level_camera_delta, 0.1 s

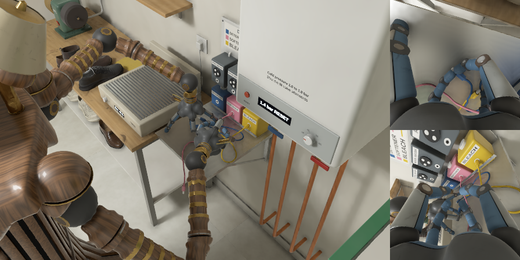R 56 1112 1142, 34 26 90, -38 92 -12, 36, tips 0 -28 179, 28 0 179, 0 28 179, -28 0 179. L -67 1258 1298, 0 100 0, -14 0 99, 0, tips 0 10 160, 129 0 170, 1 -10 160, -133 0 167. Base. Camera 2115, -3 70 71, 100 4 0

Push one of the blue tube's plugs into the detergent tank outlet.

R500500500500500500501t500500500i500500500m500500499r500500500 L499501500500500500499t500480481i492500504m499530469r507500504 B500500500
